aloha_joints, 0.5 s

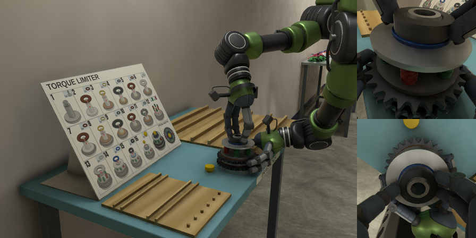R joints -55 19 66 40 -79 95, 315 237 95, 0 0 -100, 70 -71 0, 40, tips 0 -28 145, 12 29 146, -12 30 146. L joints -67 -16 60 -87 -77 -125, 314 232 29, 54 80 -26, 83 -55 0, 101, tips 0 59 146, 12 -60 147, -12 -59 147. Torso joints 838. Base. Camera 45 1079 392, 46 -85 -28, -88 -47 0
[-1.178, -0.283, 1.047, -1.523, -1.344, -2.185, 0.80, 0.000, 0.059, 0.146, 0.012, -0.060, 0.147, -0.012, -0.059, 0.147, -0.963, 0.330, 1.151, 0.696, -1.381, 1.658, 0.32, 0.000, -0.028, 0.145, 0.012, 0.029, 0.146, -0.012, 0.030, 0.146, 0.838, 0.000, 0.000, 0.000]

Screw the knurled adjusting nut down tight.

[-1.173, -0.281, 1.046, -1.521, -1.344, -2.186, 0.68, 0.000, 0.043, 0.147, 0.012, -0.047, 0.148, -0.012, -0.046, 0.148, -0.972, 0.282, 1.220, 0.664, -1.239, 1.873, 0.20, 0.000, -0.002, 0.135, 0.012, 0.007, 0.140, -0.012, 0.008, 0.140, 0.838, 0.000, 0.000, 0.000]
